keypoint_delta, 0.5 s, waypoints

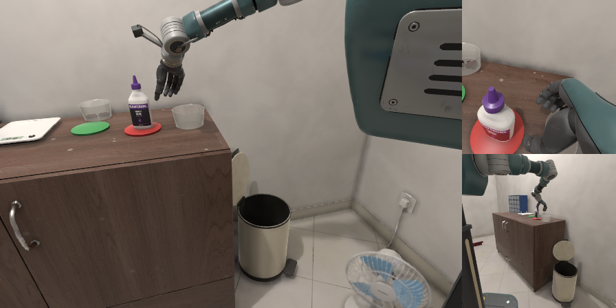R -238 197 849, -39 92 0, 0 0 100, 56, tips 15 11 124, 21 82 125, 4 82 126, -13 83 122, -28 84 109. Camera 1119, -1 45 89, 100 2 0

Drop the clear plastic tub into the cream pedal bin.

R583498550491505522538505524t500500500i500500500m500500500r500500500l500500500
